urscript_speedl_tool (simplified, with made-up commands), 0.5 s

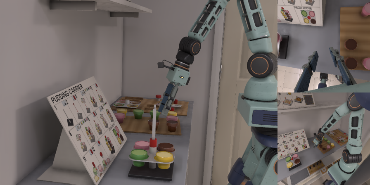R 115 335 1300, -34 94 -6, -19 0 98, 42. Base. Camera 474, 1 20 98, 100 -3 0

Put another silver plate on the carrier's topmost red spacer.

speedl(in_tool([0.010, 0.238, 0.025, -0.06, -0.01, 0.19]), a=5)
rq_move(177)
set_base([0.000, 0.000, 0.000])
